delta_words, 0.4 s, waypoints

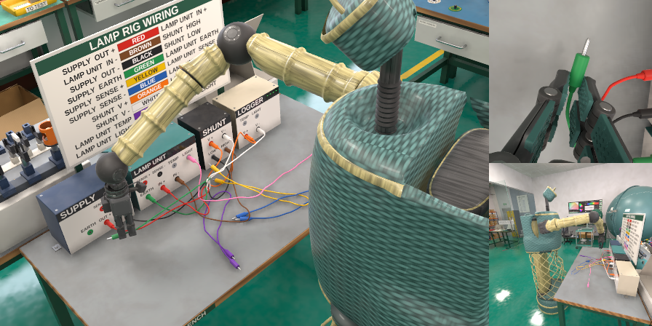R -446 1193 1229, -4 100 -1, -35 0 94, 13. Base. Camera 2064, -5 62 78, 100 8 0

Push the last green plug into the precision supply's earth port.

R left 27 down 12 near 15 cw 33 tipleft 1 close 12 B500500500
